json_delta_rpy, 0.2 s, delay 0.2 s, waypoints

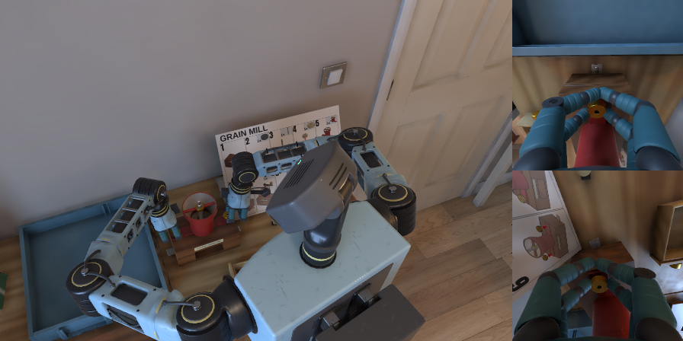R 457 -58 104, 7 13 -99, -89 46 0, 0, tips 19 -11 127, 19 5 123, -19 20 130, -19 -16 130. L 501 135 104, -3 -13 -99, 98 -21 0, 0, tips 19 8 125, 19 -2 123, -19 -18 130, -19 15 130. Base. Camera -231 340 1274, 52 -36 -77, -55 -83 2

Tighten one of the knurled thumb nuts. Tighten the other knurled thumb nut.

{"right": {"position": {"x": -1.7, "y": 0.7, "z": 0.2}, "rotation": {"roll": 0.0, "pitch": 0.1, "yaw": -8.3}, "thumb": {"thumb_x": 0.0, "thumb_y": 16.3, "thumb_z": -10.1}, "index": {"index_x": 0.0, "index_y": -20.8, "index_z": -16.6}, "middle": {"middle_x": 0.0, "middle_y": -40.0, "middle_z": -25.0}, "ring": {"ring_x": 0.0, "ring_y": 36.0, "ring_z": -24.0}}, "left": {"position": {"x": 3.1, "y": 0.9, "z": 0.2}, "rotation": {"roll": 0.3, "pitch": -0.3, "yaw": -7.4}, "thumb": {"thumb_x": 0.0, "thumb_y": 0.0, "thumb_z": 0.9}, "index": {"index_x": 0.0, "index_y": 1.4, "index_z": -0.3}, "middle": {"middle_x": 0.0, "middle_y": 21.8, "middle_z": -9.3}, "ring": {"ring_x": 0.0, "ring_y": -19.1, "ring_z": -8.4}}, "base": {"forward": -0.1, "left": 0.0, "turn_left": 0.0}}
